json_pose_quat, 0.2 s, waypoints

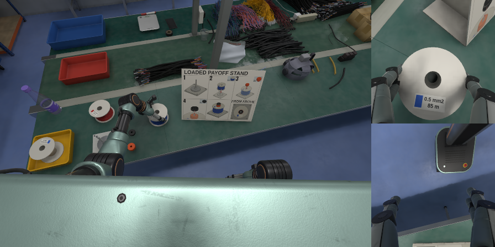R 198 -250 143, 0 0 -100, 0 100 0, 126, tips 0 -75 146, 12 74 147, -12 74 147. L 578 171 61, 31 -37 -88, -76 -65 0, 105, tips 0 63 146, 12 -60 147, -12 -57 146. Base. Camera 115 1 842, 45 1 -89, 2 -100 0
{"right": {"position": [0.198, -0.250, 0.143], "rotation": [0.000, 0.000, -1.000, 0.001], "gripper": 0.126, "thumb": [0.000, -0.075, 0.146], "index": [0.012, 0.074, 0.147], "middle": [-0.012, 0.074, 0.147]}, "left": {"position": [0.578, 0.171, 0.061], "rotation": [0.103, 0.879, -0.408, 0.225], "gripper": 0.105, "thumb": [0.000, 0.063, 0.146], "index": [0.012, -0.060, 0.147], "middle": [-0.012, -0.057, 0.146]}, "base": [0.000, 0.000, 0.000]}

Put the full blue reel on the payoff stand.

{"left": {"position": [0.578, 0.171, 0.064], "gripper": 0.090, "thumb": [0.000, 0.030, 0.148], "index": [0.012, -0.031, 0.148], "middle": [-0.012, -0.028, 0.146]}}
